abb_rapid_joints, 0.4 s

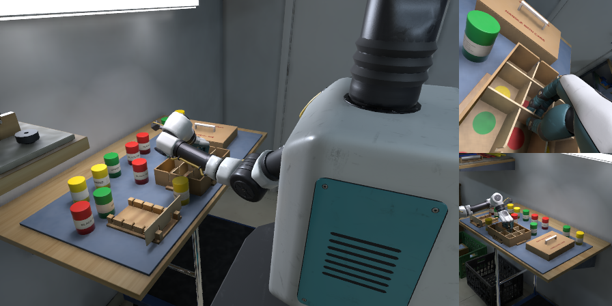R joints 34 22 62 -21 -90 80, 508 -529 56, 2 -4 -100, -4 -100 4, 1, tips 15 39 124, 24 54 126, 6 55 124, -10 43 56, -22 41 51. Torso joints 446. Base. Camera 18 315 603, 34 -82 -46, -92 -39 1
MoveAbsJ [34.5,21.7,61.8,-20.9,-90.1,79.5], vmax, fine, tool0;
g_MoveTo 0.9;
Set_thumb [14.5,38.7,124.3];
Set_index [23.6,54.3,125.5];
Set_middle [5.9,54.9,124.5];
Set_ring [-9.9,43.0,55.8];
Set_little [-21.7,41.4,51.2];
Set_torso [446.3];
Set_base [0.0,0.0,0.0];

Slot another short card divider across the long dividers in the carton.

MoveAbsJ [34.8,22.2,65.1,-20.4,-93.1,77.5], vmax, fine, tool0;
g_MoveTo 22.5;
Set_thumb [14.5,27.7,124.2];
Set_index [23.6,65.8,125.5];
Set_middle [6.0,65.7,125.0];
Set_ring [-9.9,41.2,61.6];
Set_little [-21.7,39.8,55.8];
Set_base [0.0,-0.2,0.0];
